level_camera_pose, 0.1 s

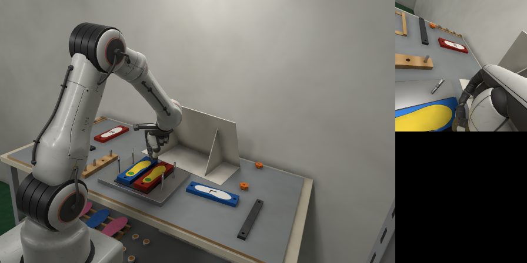R -126 617 1129, -1 100 6, -35 -6 93, 0, tips 25 53 153, 26 77 156, 9 64 89, -14 61 80, -31 59 72. Base. Camera 683, 4 39 92, 99 -11 0
R468654532499600506465494593000t500500500i500500500m500500500r500500500l500500500 B500500500

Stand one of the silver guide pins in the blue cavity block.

R469657532499600506465494593000t503520490i504481489m500499501r499500500l501500500
